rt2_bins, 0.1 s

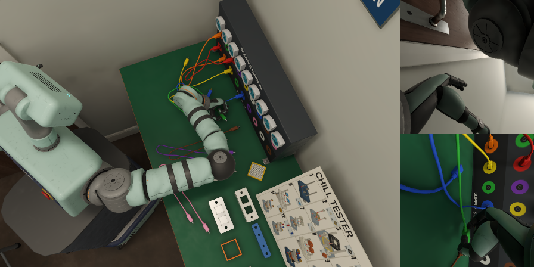R 567 -289 820, -11 -63 -77, 99 -17 0, 3, tips 14 27 91, 15 48 93, 5 37 53. L 238 229 1001, 48 -50 72, -5 -83 -55, 81, tips 13 10 103, 18 -89 104, 3 -90 105. Base. Camera 187 -480 1875, 24 20 -95, 63 -78 0

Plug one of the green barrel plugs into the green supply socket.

0 131 130 137 128 128 147 254 128 128 128 128 128 128 128 128 128 128 128 128 128 128 128 0 128 128 128 128 128 128 128 128 128 128 128 128
